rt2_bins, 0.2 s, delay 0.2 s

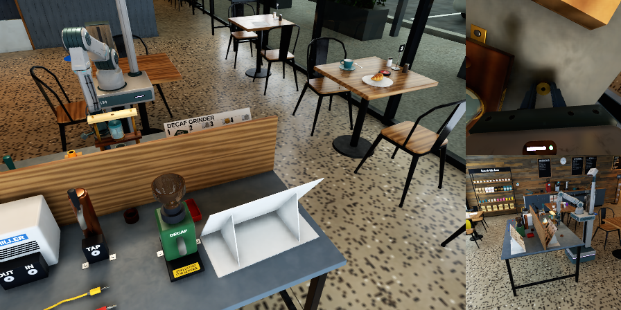R 423 -102 16, 0 0 -100, -90 -44 0, 27. Base. Camera 1904 9 949, -75 31 -58, 38 92 -1

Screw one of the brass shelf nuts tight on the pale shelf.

0 128 129 155 128 128 130 255 128 128 128
